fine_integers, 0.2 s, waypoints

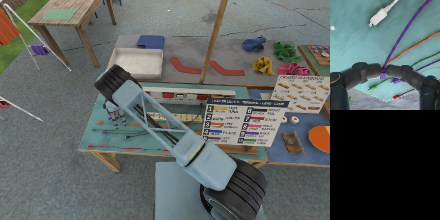R 624 577 899, -22 19 -96, -74 -67 4, 5, tips 0 -17 157, 30 113 166, 0 11 160, -30 100 175. Base. Head -2 57. Camera 11 203 1908, 55 -2 -84, -3 -100 0
62368,57748,89856,-27631,12334,4357,454,0,-1726,15739,3034,11273,16648,0,1058,15986,-3034,9969,17470,0,0,0,-273,9881

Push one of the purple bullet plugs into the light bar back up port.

62090,54754,96160,-27644,12325,4391,0,0,-1176,15464,3034,10454,17156,0,120,15457,-3034,9940,17486,-8,0,1,-289,9874
